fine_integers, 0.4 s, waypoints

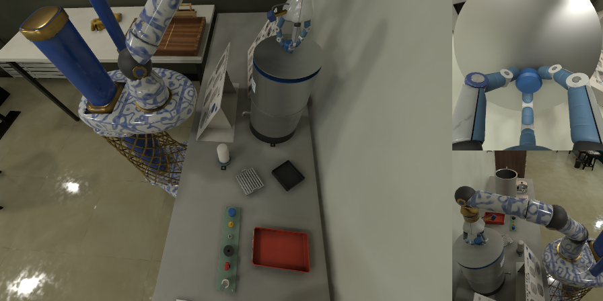R 596 75 1161, 0 0 -100, 0 100 0, 31, tips 0 -22 145, 21 13 146, -20 12 145. Camera 478 -576 1593, -11 48 -87, 99 10 -7
59631,7524,116116,3,-31371,-7,3055,0,-2178,14530,2067,1320,14564,-2039,1171,14524

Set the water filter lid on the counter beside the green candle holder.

57038,4856,119852,-588,-31384,16,1599,0,730,12759,-1407,-843,11855,1409,-809,11890
